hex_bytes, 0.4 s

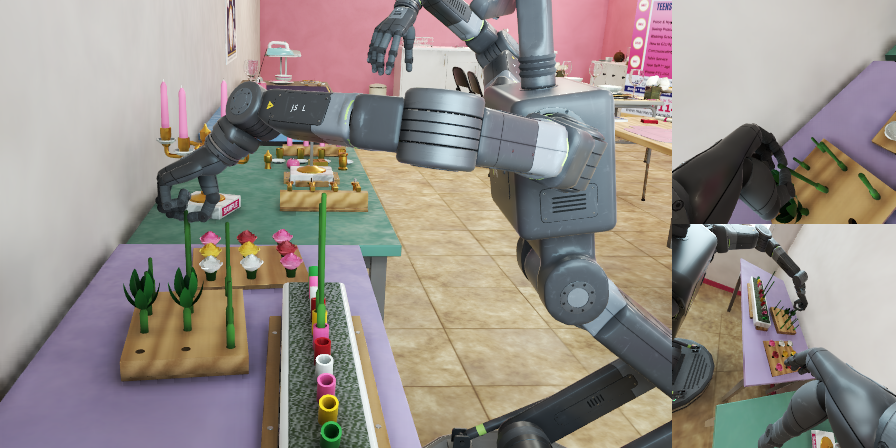R 145 104 1585, 0 100 0, -53 0 -85, 96, tips 15 -12 123, 21 106 124, 4 106 125, -13 107 122, -28 104 102. L -232 316 1016, -10 100 1, 99 10 -10, 0, tips 18 -35 106, 19 -53 108, 7 -44 71, -10 -40 63, -21 -39 56. Base. Camera 501, 1 29 96, 100 -3 0

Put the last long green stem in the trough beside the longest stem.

8037FD7FF8008008000008008008008008008008008008008008008008008008007BC7FD48E80483784EFF48008008008008008008017FF7D38018027E27F77F87E3800800800
